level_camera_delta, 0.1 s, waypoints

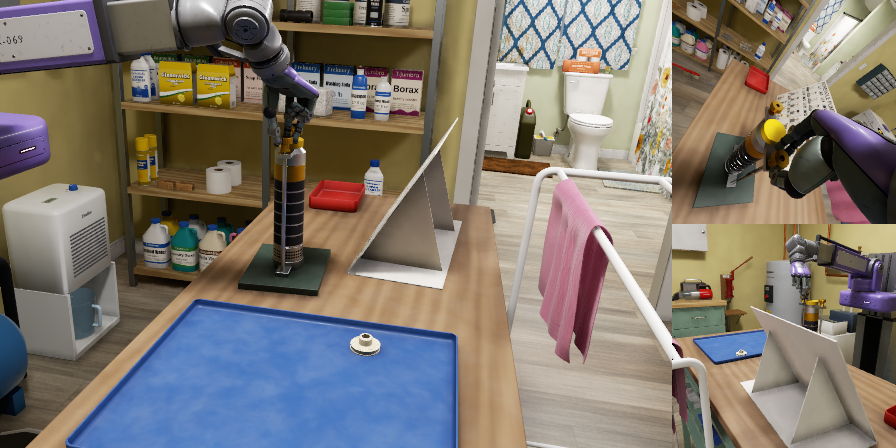R -80 217 1036, 0 100 0, 56 0 83, 23, tips 15 28 122, 24 66 123, 6 66 123, -9 29 65, -17 31 56. Base. Camera 503, 2 34 94, 100 -5 0

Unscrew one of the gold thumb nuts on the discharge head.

R500500500500550500501t500500500i500500500m500500500r500500498l501500501 B500499500
